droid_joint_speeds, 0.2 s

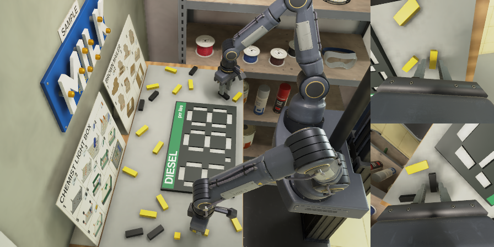R joints 4 21 -8 116 -25 43 51, 391 -287 929, 0 0 -100, 68 73 0, 32. L joints 10 27 -11 100 -19 48 -20, 444 359 930, 0 0 -100, 22 97 0, 32. Torso joints 536. Base. Camera 452 813 2008, 7 -63 -77, -99 -11 1

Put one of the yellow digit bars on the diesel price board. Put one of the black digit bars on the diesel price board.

[0.01, 0.14, -0.02, 0.00, -0.03, -0.14, 0.04, 0.71, 0.05, 0.11, -0.01, 0.00, 0.00, -0.12, -0.01, 0.71, 0.000, 0.000, 0.000, 0.00]
